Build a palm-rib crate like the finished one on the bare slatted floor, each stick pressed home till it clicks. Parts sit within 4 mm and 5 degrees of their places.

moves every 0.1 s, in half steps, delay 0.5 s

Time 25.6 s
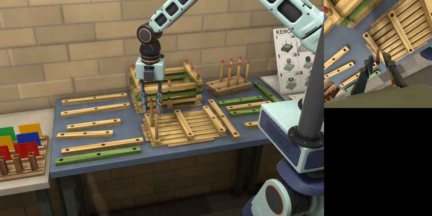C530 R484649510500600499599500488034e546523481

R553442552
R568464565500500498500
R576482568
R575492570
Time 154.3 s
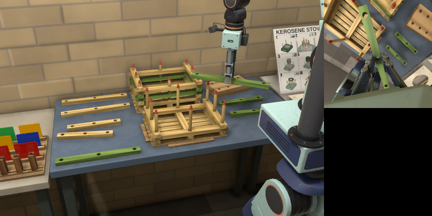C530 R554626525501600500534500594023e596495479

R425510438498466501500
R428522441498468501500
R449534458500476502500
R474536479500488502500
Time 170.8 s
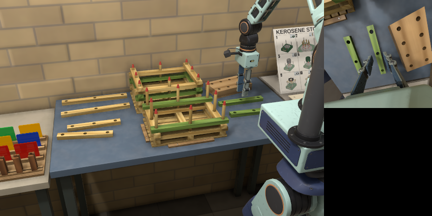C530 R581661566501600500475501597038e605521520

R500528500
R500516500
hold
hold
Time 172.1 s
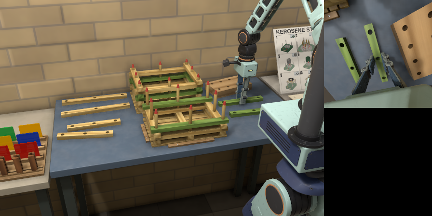C530 R580672566500600499476501597024e604528525

R500446500
R497418497500502500500
R489404493500506500500
R475398485500512500500
R459404475498518500500
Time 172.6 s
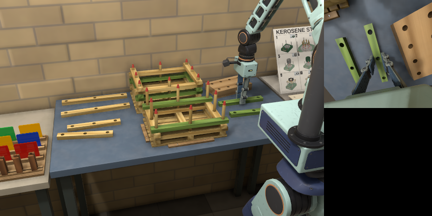C530 R580671566500600499476501597023e604528525

R445418466498526500500
R432430460498532500500
R424446456500534500500
R423458454500536500500
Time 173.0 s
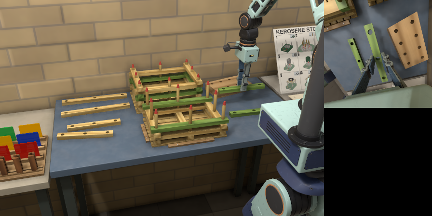C530 R579652565500600500479500598023e606517516

R425468454498536500500
R421474453500536502500
R423482454500536502500
R421486453500538502500
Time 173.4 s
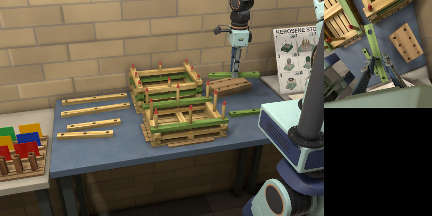C530 R565635558500600500500500600023e601507504

R420490455500538502500
R421492453500538500500
R423494454500536500500
R421496453500536502500
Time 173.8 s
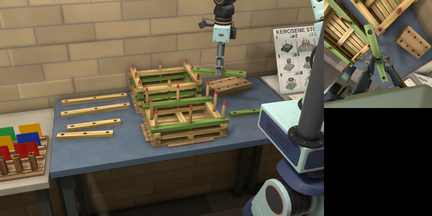C530 R548628547501600500528500596023e593503496

R421496453500538502500
R423498452498538501500
R423498454500536502500
R423500454500536500500
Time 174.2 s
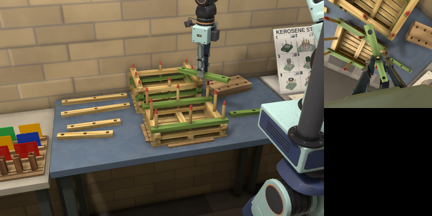C530 R533626539501600500551500586023e584503491

R421502453500538500500
R421504453500538502500
R423508454500538502500
R425514454500536502500
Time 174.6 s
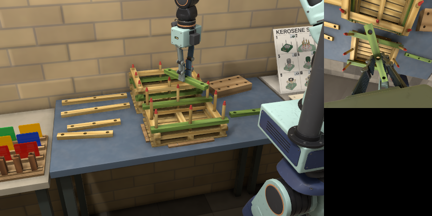C530 R513625527501600499575500566023e575505488

R441522463500528502500
R459526475500520502500
R480516489
hold
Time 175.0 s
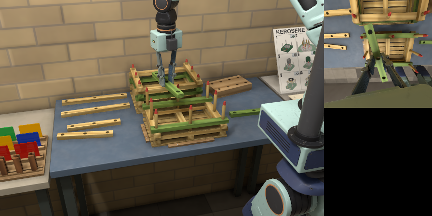C530 R496626517501600499591500542023e564509484

hold
R502500500500502500500
R500500500
hold
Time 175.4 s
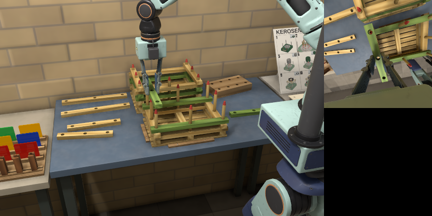C530 R485631510500600499597500523023e554515481

hold
hold
R500508502
R499518504500500498500
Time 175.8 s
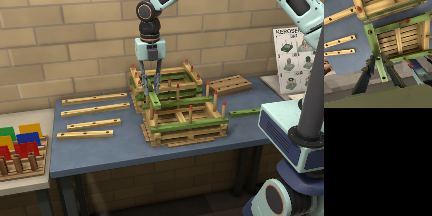C530 R484631510500600499597500523023e554515481

R499522504
R500520502
R500512500
hold
hold
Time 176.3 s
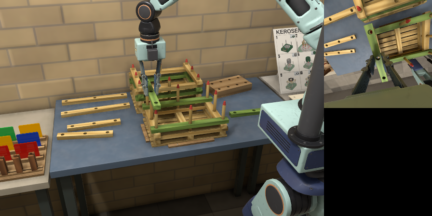C530 R484631510500600499597500523023e554516481

hold
R500512500
R500528500
R500544500
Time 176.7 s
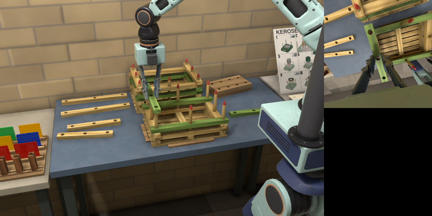C530 R484636511501600499597499523023e552518482

R500550500
R500550500
R500544500
R500534500
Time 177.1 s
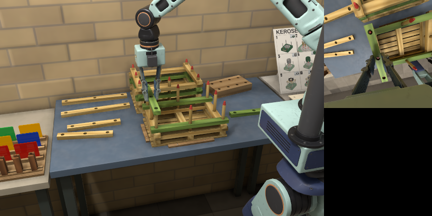C530 R484637510501600499597499523023e551518482

R500520500
R500510500
hold
hold
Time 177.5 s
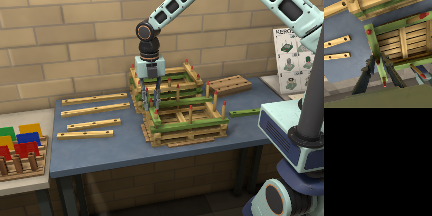C530 R484648511501600499597499522023e548523484

R500500498500500500514
hold
hold
hold
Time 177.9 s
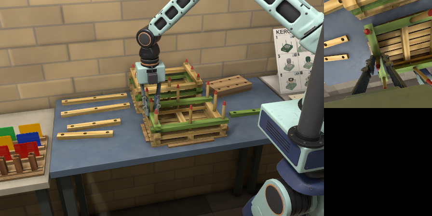C530 R484653511501600499597499522023e546526485

R500494500
R500472500
R500446500
R502420500
R505400503500498500500
